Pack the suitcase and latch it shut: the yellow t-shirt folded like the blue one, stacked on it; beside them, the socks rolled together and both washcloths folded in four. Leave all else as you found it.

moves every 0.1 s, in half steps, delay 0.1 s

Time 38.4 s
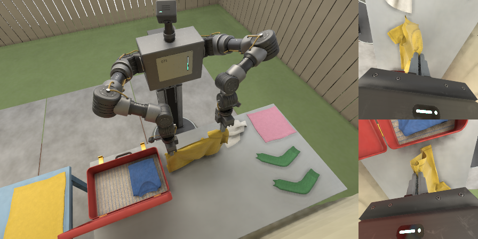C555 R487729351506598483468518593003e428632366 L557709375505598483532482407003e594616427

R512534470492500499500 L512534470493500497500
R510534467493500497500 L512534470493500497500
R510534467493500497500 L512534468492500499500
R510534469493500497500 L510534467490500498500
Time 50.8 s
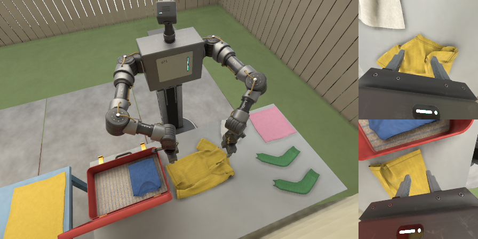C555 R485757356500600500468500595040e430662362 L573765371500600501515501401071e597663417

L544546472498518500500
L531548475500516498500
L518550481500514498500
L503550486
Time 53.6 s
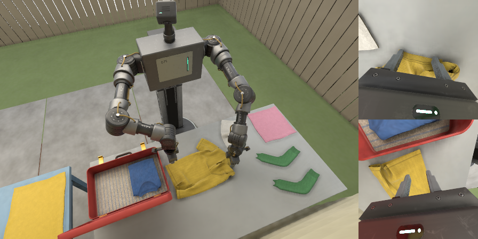C555 R485757356500600500468500595040e430662362 L582786363500600500506500400073e588681414

L524502502500488500500
L522502500500486500500
L522502500498486500500
L522504502498488500500
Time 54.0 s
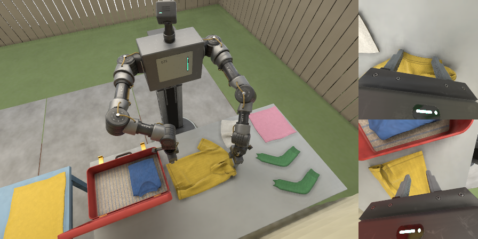C555 R485757356500600500468500595040e430662362 L586786364500600501514501401073e589681415

L524502502500488500500
L524504502500488500500
L522504502500486500500
L522502502500486500500
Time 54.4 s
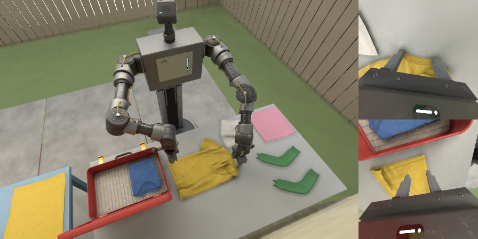C555 R485757356500600500468500595040e430662362 L591786364500600500524500403073e591682416

L522504502500486500500
L524504502498488500500
L524502502498488500500
L520504502500490498500
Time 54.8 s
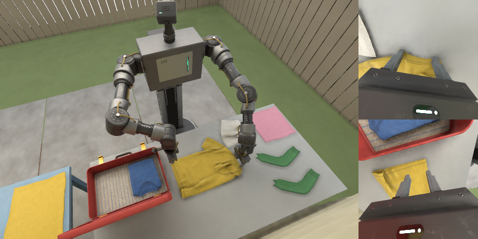C555 R485757356500600500468500595040e430662362 L595786364499600500533500405073e593683417

L512504500
hold
hold
hold
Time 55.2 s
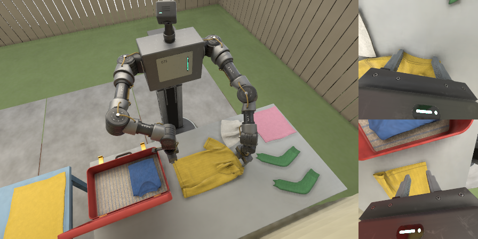C555 R485757356500600500468500595040e430662362 L597786365500600501536501407073e593684417

R502502502500498500500 L500490500498500500497
R502506502500496500500 L500476502498500500496
R501512504500494500500 L499458506
R499514504500492500500 L493448513500500500494
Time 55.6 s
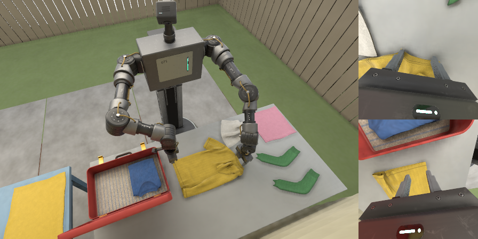C555 R485757356500600500466500594040e431663362 L597783365500600500536500407069e597680418

R499518506500488500500 L481444523500502500500
R499520508500484498500 L465448534500504500494
R500522510500482498500 L451452546
R500522508500480500500 L437456553500502502494
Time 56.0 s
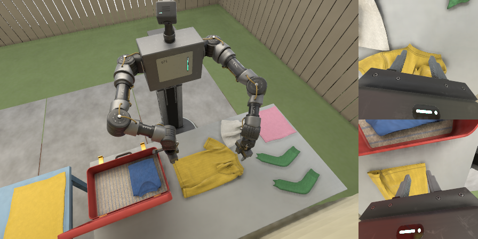C555 R485761358500600500457500591040e430665362 L592773370501600499535499406057e606671422

R500524508500480500500 L428466558500502502500e526472515
R500524508500482500500 L427476562502504500497e513478508
R499524508500482500500 L427488562e504490503
R499522506500482500500 L428498558502502500497e498502500
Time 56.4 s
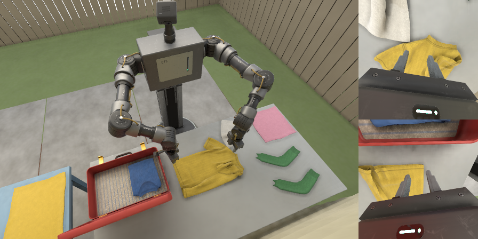C555 R485766359500600500446500584040e432668363 L578766382500600499533499405048e610666425

R499524508500484500500 L428508560
R500522508500484500500 L428514558
R500524508500484500500 L428520560
R499522506500484500500 L428524558502500502495
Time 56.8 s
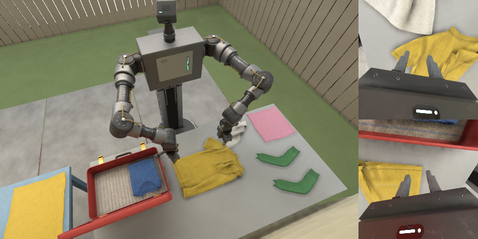C555 R485770361500600500437500578040e432670363 L566767392500600499532499405045e608668424

R499526504500484500500 L434528551
R499528504500484500500 L443534542
R499532504500486500500 L458540531500500500500e468530484
R500532502498490500500 L472544521e474532489
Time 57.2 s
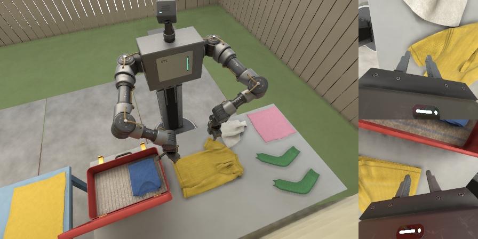C555 R485776362500600501428499569040e434674363 L551774403500600500532500405040e601677421

R500530500498492500500 L483542513
R500522500500494500500 L490534508
R500512502 L497520504
L498508502
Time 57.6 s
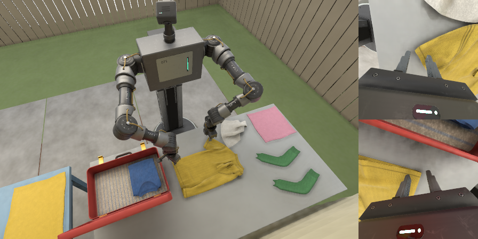C555 R485781362500600500424500565040e435677364 L548781405500600500533500405040e599681420

hold
hold
hold
R502502498 L502500500
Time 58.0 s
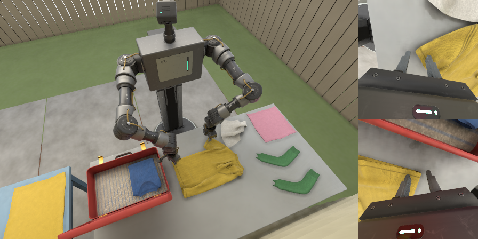C555 R485782362500600500424500565040e435677364 L548782406500600499533500405040e599682420

R504510499 L504508499
R504518501 L507516497500500498500
R504520501 L507520497
R504518499 L505518497
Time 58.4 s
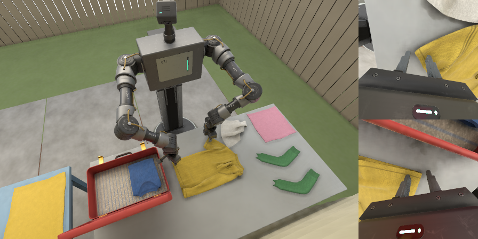C555 R485784362500600500424500565040e436679364 L549784405500600500533500405040e599683420

R502514500 L502512498
R500508500 L502508500
R500506502
R500506500500502500500 L500506500
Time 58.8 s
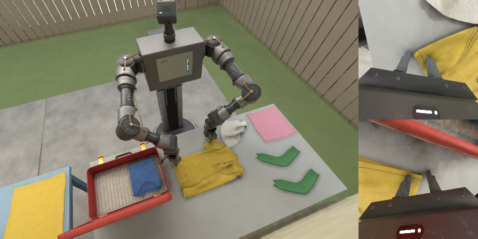C555 R486786362500600500424500565040e437681365 L549786405501600500532499405040e599685421

L500506500502500500500
hold
L500504500
R500506500500500500495 L500504500502500500494
L500504498
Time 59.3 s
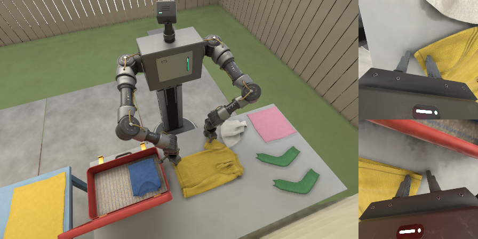C555 R486786362500600499425501566040e436681365 L549786405501600499533499405040e598685421

R502506498502500500490 L503506496502500500489
R503506496 L503504496
R503506496502500500495 L503504496500500500496
R505506497 L503506494
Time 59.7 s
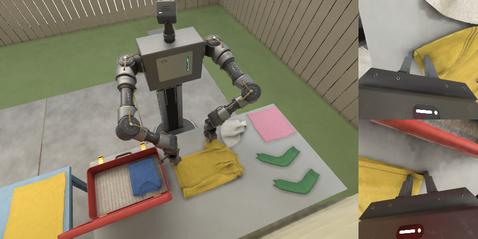C555 R486786361501600499425501566025e437681365 L550786404501600500533500405025e598685421

R502506498500500502495 L501504494502500500495
R505506497 L501504494
R503506496502500500495 L501506494502500500495
R503506496502500500500 L503506494
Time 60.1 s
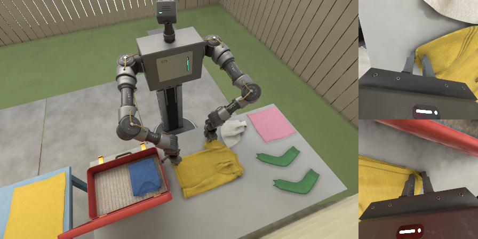C555 R487786361500600499425501566015e438681365 L550786403501600500533500405015e598685421

R503506496502500500495 L503504494500500500495
R505506497 L503504493
R503506496500500500497 L501504494500500500497
R503506496 L501506494
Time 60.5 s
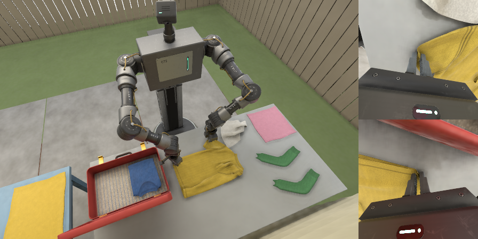C555 R488786360501600500425501566004e438681365 L550786402501600500533500405005e598685421

R503506496 L501506494500500500495
R503506496 L501504494
R503506496 L503504494
R503506496 L503506494
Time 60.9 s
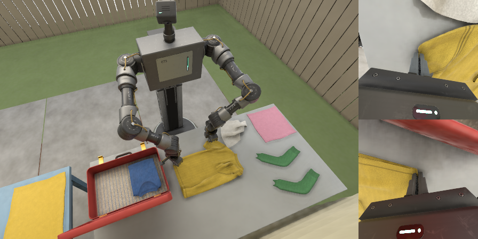C555 R488786360501600500425501566004e439681365 L550786402501600500533499405002e598685420

hold
hold
L500504498
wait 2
R500504498 L500498498
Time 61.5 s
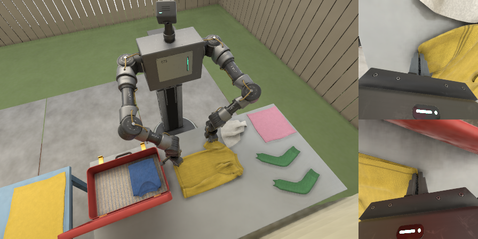C555 R489786359501600500425501566004e439681365 L551786401501600500532499405002e598685420

R500500498 L503492496
R501494496502502502500 L503480493502500502500
R499488496 L504472491
R501484494500504502500 L506466489
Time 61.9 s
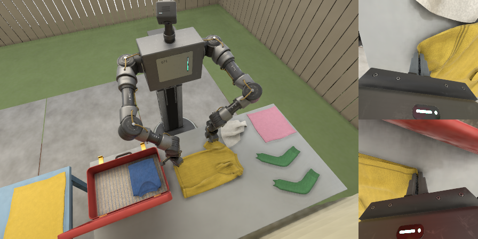C555 R489786359500600500425500567004e439681365 L551784400500600500533500405002e599683420

R501484494500504500500 L507464487
R501484492500506500500 L508464481
R502486490500508500500 L506470477498500500500
R504488491500510500500 L509472471
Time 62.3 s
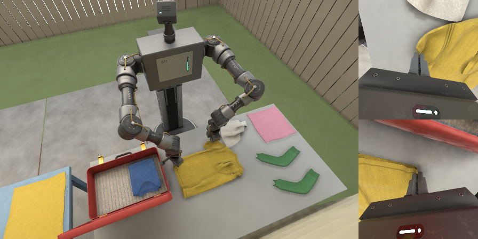C555 R489782358500600500428500569004e439679365 L553777397500600500533500405002e600678420

R504488491500512500500 L512474468496500499500
R504488491500514500500 L513476464
R504490489500514500500 L513480464496500499500
R505494487500512500500 L511482463496500497500
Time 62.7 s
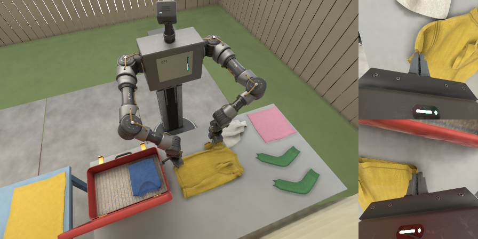C555 R490780355500600500435500576004e440678364 L555771390500600498532498405002e601673419

R505496487500512500500 L513484462496500497500
R505496487500514500500 L513486462496500499500e491484492
R505494487500514500500 L514488460494500499500e495484495
R505494487500514500500 L514490460494500499500e493488495
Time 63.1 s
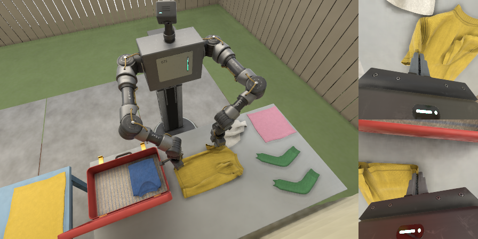C555 R491779352500600500441499581004e441678365 L557768383501600496532496406002e600671418

R505496485500514500500 L514492460494500497500
R505498485500514500500 L514492458494500497500
R505500485500512500500 L514496458494500497500
R505500487500512500495 L514498458492500499500
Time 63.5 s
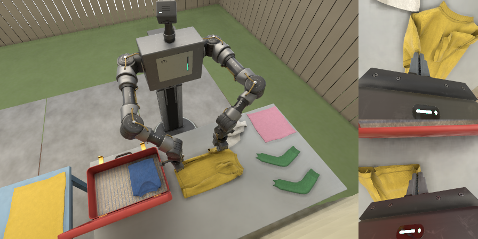C555 R492778350500600501449499586004e442678365 L560767374503600492532492406002e597669417

R505500487500514500500 L514502460492500499500
R505502487500514500500 L516504460493500497500
R505502487500512500500 L516506458491500496500
R505504487500512500500 L514508458491500496500
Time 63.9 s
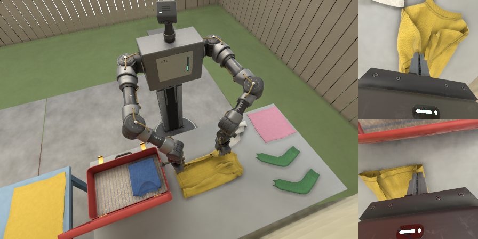C555 R493778346500600501458499591003e444679365 L564767365504599487532486406002e595670415

R505506487498514500500 L514510460493500497500
R505506487498514500500 L514512460492500499500
R505506487500514500500 L513514462492500499500
R505506487500512500500 L513516466493500497500
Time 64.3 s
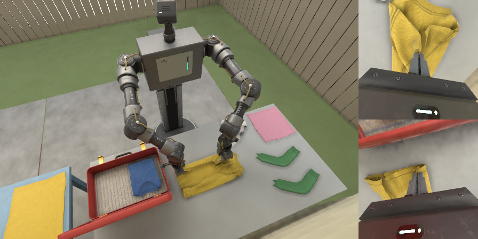C555 R494779344500600500466500594002e445680366 L566770358506598482532481407002e592671414

R504508489500512500500 L510520467493500497500
R504510489500512500500 L510524467492500499500
R504512489500512500500 L510528469492500499500
R504512489500512500500 L511528474
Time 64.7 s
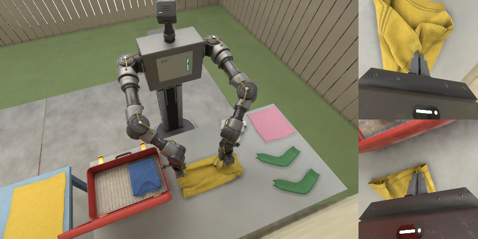C555 R495781342500600501474499596002e448682367 L568774351507597478532477408002e589675413

R504512491498510500500 L508526477494500497500
R503510494498508500500 L505520483
R501508496500506500500 L502514490496500499500
L501506494
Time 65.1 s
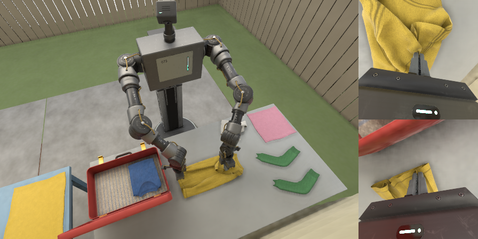C555 R495784340500600500480500598002e450684368 L570779347508597475531474409002e585680413

L502502498498500500500
L500500500
hold
hold
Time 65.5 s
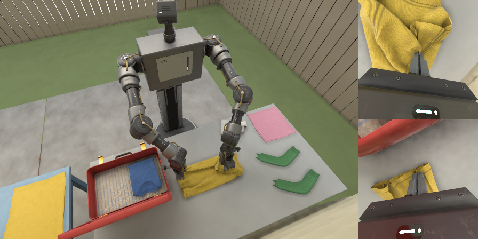C555 R495784340500600501481499598002e451684368 L570779346508596474531473409002e585681413

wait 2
R500500498500500502510 L502502500500500500510
R501500496500500502516 L504502499498500500516
R503498493498500500500 L509502496
R505498485494500497519 L516500489496498497514
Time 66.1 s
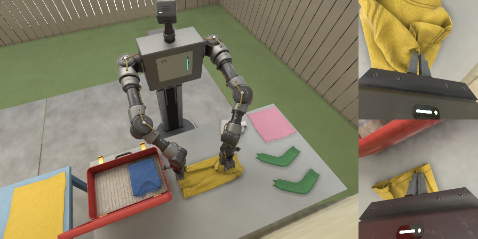C555 R495784339499600501481499598015e452684369 L570780346508596474531472409018e585681413

R509496463485500495500 L526494472489498496500e501496496
R512490449477502492505 L532488459483500493505
R509480461481506492500 L530478469487506493500
R505468485487512493504 L522468490495512495504
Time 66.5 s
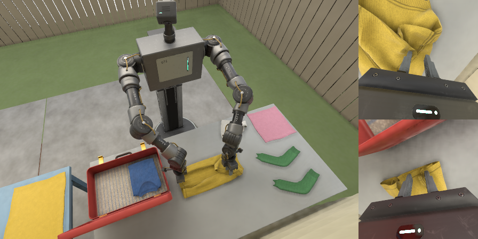C555 R497783333503600491481509598031e451684368 L575779341511594468531466411032e585680413

R504450503493516495500e474466485 L513454507501516494500
R502438511497518495505 L512446514505516495504
R502434513499518496500 L508442514505516495500
R499442514498518498500 L509448516507518495500
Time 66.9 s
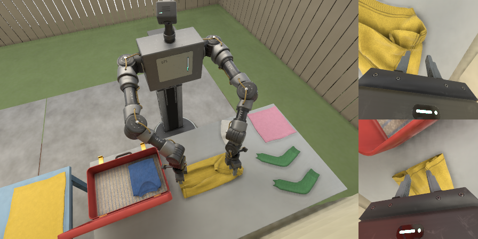C555 R498774331505599485491516598040e445678365 L578771341512593466521464409040e590673413

R503448519498518498500 L505456517509518498500
R502456523499520496503 L504462521512518500503
R503460527501522496500 L502464523514520501500
R502462531501522496500 L499466526514520501500
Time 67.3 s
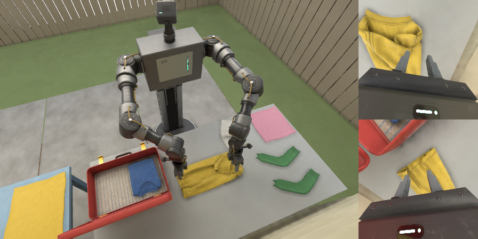C555 R498762336506598483507517598043e440672364 L580760345509595471507470405043e595663415

R505462538501520496500 L499468528512520500500
R504464543501520496503e493470497 L500470531513518498504
R507466550501520496500e496456497 L498470532513520498500
R504468554501522496500e500458498 L495472536514520501500
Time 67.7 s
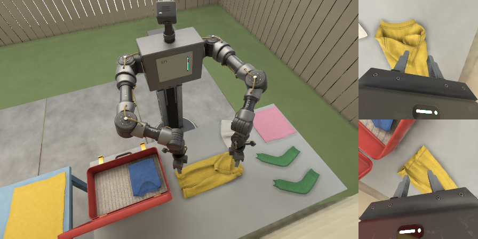C555 R499755342506598482520516597046e438669363 L580755350506597477495478403047e597658416

R505472558501522496500e506458499 L495474538514520501500
R505474560501520496503 L495478540512518500500
R505478558501518496500e516462503 L493480537512516500500e507486505
R505484552501516496500e518462503 L494484533510514500503e503478505
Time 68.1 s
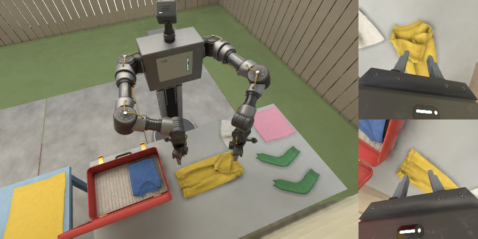C555 R500749354506598481535516592049e439661363 L579749357504599485481486403047e598653417

R504488542500514498500e518472503 L493490525508512500500e498478502
R502492531500510498500e510490502 L497492518506508499500
R501496516e506498501 L496498509504504501500
hold
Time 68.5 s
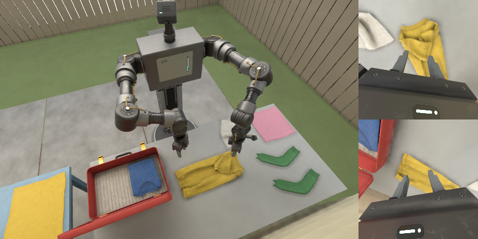C555 R501747363507598480544515588049e443655364 L578747363503600491473493404050e599649418

hold
hold
hold
hold
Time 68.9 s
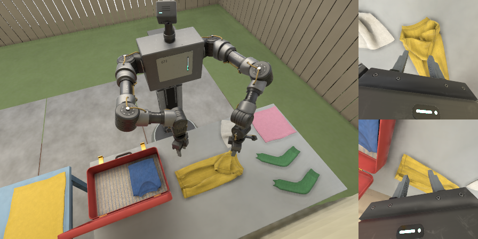C555 R501747363507598480544515588049e443655364 L577747363503600492473493404050e599649418

hold
B500500504
B500500515
B500500532
R504500503 L506500503 B500500548
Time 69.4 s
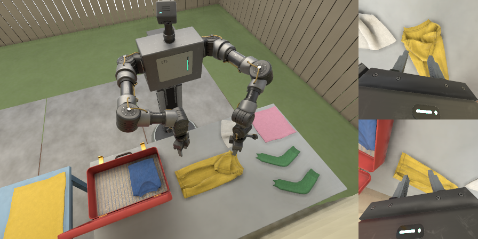C555 R504747363507598480542515590049e445655363 L580747365503600492475493403050e600649420

R507500503 L507500505 B500500561
B500500568
B500500571
L500498502 B500500571
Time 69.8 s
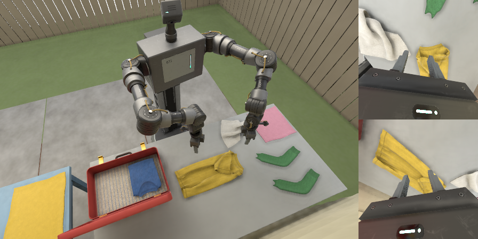C555 R531747371511598482523515596049e474655358 L606747389504600492496493400050e614649447

B500500565
L498498500 B500500555
B500500540
B500500524
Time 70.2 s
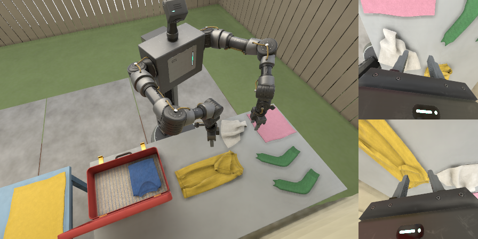C555 R551747381514598484507515599049e496655358 L621747410505600493512492401050e620649469

R494500497 L497500495 B502500509
R495500495 L495500495 B511500500
R497500495 L497500495 B525500498
B539500499
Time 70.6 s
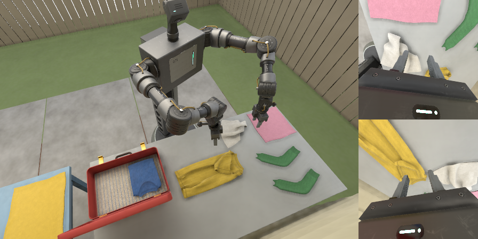C555 R553746380514598484506515599049e499655357 L623746410506600493513492401050e621649470

B550500500
B556500499
B557500499
B553500499
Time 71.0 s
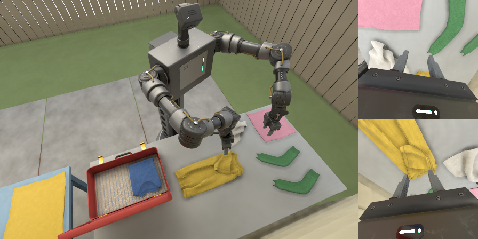C555 R568747363514598485506515599049e512655343 L638747394506600493513493401050e634649455

B546500500
B534500500
B519500500
B507500497
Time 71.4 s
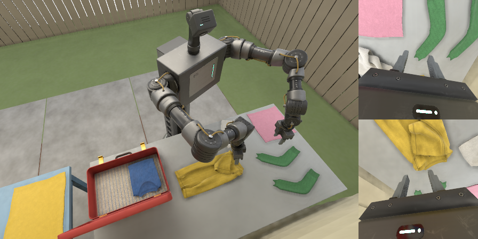C555 R580747349514598485506514599049e526655328 L650748380505600494513493401050e648649440

B501500490
B499500479
L496498497 B499500466
R499502494 L500502492500502500500 B500500455
